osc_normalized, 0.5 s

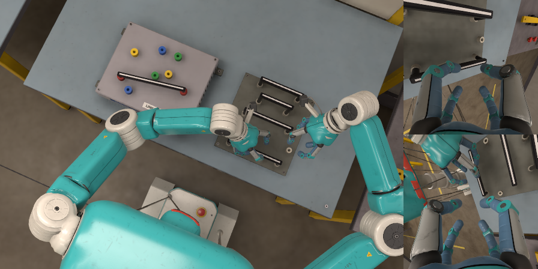R 457 -218 239, -39 30 -87, 26 -87 -41, 45, tips 0 -29 123, 29 0 123, 0 29 123, -28 0 123. L 423 -122 120, -1 -54 -84, 70 -61 38, 48, tips 0 31 123, 31 0 123, 0 -31 123, -31 0 123. Base. Camera 204 -30 1364, 15 6 -99, 38 -93 1

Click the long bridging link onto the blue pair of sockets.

[0.000, 0.000, 0.000, 0.000, 0.000, 0.000, 0.29, 0.000, 0.000, 0.000, 0.000, 0.000, 0.000, 0.000, 0.000, 0.000, 0.000, 0.000, 0.000, -0.025, -0.014, -0.260, 0.000, 0.002, -0.014, 0.41, 0.000, -0.036, 0.000, -0.047, 0.000, -0.001, 0.000, 0.042, 0.000, 0.044, 0.000, 0.002, 0.000, 0.000, 0.000]
